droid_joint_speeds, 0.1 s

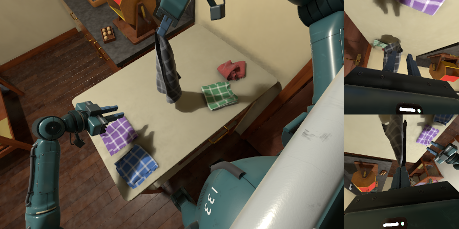R joints 117 34 -78 90 102 -88 26, 501 -88 1223, 39 31 -87, -59 81 2, 2. L joints 58 48 -45 97 103 -74 -43, 507 144 1005, 14 -74 -66, 99 16 3, 29. Torso joints 368. Base. Camera 153 85 1505, 41 -17 -90, -56 -83 -9

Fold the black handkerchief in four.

[0.06, -0.01, -0.05, 0.08, -0.09, -0.03, 0.59, 1.00, -0.01, -0.02, -0.01, 0.11, -0.11, 0.13, 0.21, 0.74, 0.000, 0.000, 0.000, 0.00]
